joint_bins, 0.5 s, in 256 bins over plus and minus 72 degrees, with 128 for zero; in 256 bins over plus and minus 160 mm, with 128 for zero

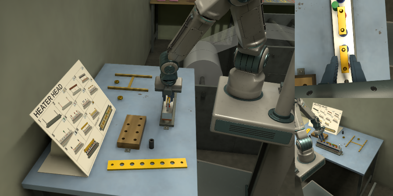R joints -73 34 -48 135 11 28 98, 372 107 105, 6 -34 -94, -98 -18 0, 22. Torso joints 549. Base. Camera 162 1023 702, 27 -80 -54, -95 -32 -1

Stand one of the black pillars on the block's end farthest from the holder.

163 122 144 107 132 137 94 56 128 128 128 128
